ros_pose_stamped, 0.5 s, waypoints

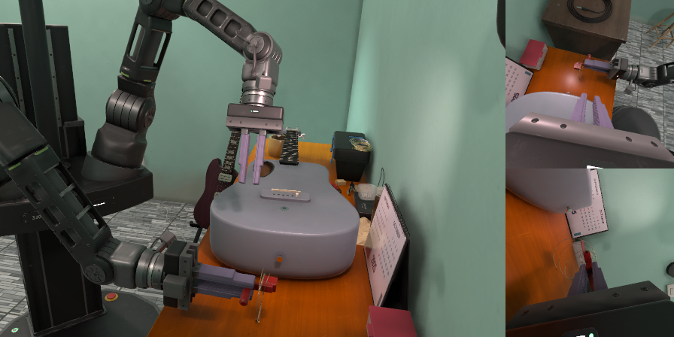R 670 177 834, 70 71 -5, 4 4 100, 13. L 540 267 976, 33 -31 -89, -70 -71 -1, 16. Camera 1132 -165 1265, -75 56 -34, 58 81 4
right_pose: {position: {x: 0.6702, y: 0.1774, z: 0.8343}, orientation: {x: 0.278, y: 0.670, z: 0.637, w: 0.262}}
right_gripper: {position: 0.0134}
left_pose: {position: {x: 0.5402, y: 0.2667, z: 0.9759}, orientation: {x: 0.900, y: -0.370, z: 0.216, w: 0.085}}
left_gripper: {position: 0.0160}

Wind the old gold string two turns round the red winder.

right_pose: {position: {x: 0.6661, y: 0.1763, z: 0.8214}, orientation: {x: 0.278, y: 0.675, z: 0.632, w: 0.261}}
right_gripper: {position: 0.0000}
left_pose: {position: {x: 0.5402, y: 0.2666, z: 0.9759}, orientation: {x: 0.900, y: -0.370, z: 0.216, w: 0.085}}
